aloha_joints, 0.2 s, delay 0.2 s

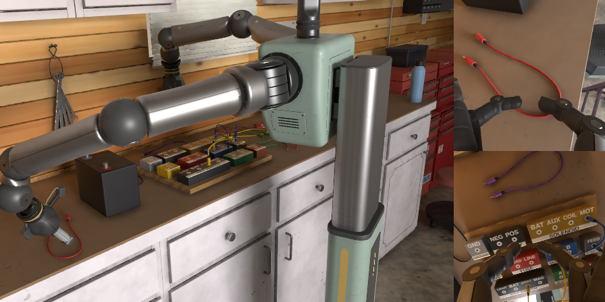R joints 110 12 -133 50 -75 38 -119, 688 -238 202, -2 -5 -100, -44 -90 5, 23, tips 0 -21 145, 23 102 129, 0 19 146, -23 97 134. L joints 82 65 -107 55 -59 47 82, 544 507 43, 17 -57 -80, -97 2 -22, 20, tips 0 21 130, 23 -99 132, 0 -17 130, -23 -102 129. Torso joints 829. Base. Camera -381 1207 658, 47 -82 -33, -87 -49 -2
[1.426, 1.137, -1.875, 0.963, -1.024, 0.818, 1.427, 0.16, 0.000, 0.021, 0.130, 0.023, -0.099, 0.132, 0.000, -0.017, 0.130, -0.023, -0.102, 0.129, 1.922, 0.204, -2.326, 0.869, -1.314, 0.671, -2.081, 0.18, 0.000, -0.021, 0.145, 0.023, 0.102, 0.129, 0.000, 0.019, 0.146, -0.023, 0.097, 0.134, 0.829, 0.000, 0.000, 0.000]

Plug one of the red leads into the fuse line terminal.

[1.482, 1.109, -1.731, 1.171, -1.115, 0.446, 1.876, 0.16, 0.000, 0.020, 0.129, 0.023, -0.104, 0.128, 0.000, -0.018, 0.130, -0.023, -0.102, 0.129, 1.920, 0.202, -2.329, 0.863, -1.313, 0.674, -2.083, 0.19, 0.000, -0.021, 0.145, 0.023, 0.103, 0.129, 0.000, 0.020, 0.146, -0.023, 0.102, 0.130, 0.829, 0.000, 0.000, 0.000]
